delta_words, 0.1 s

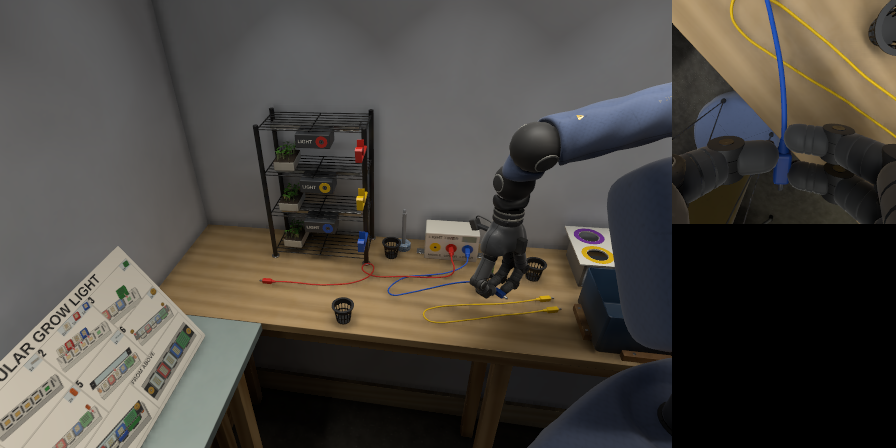R 321 690 747, -4 99 -11, 83 9 56, 5, tips 0 -16 158, 15 9 159, -15 14 160. Base. Camera 820, -3 55 84, 100 5 0

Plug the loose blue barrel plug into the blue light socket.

R left 5 up 54 away 2 tipnear 1 cw 15 tipleft 4 close 5t500515492i500488494m500487493 B500500500
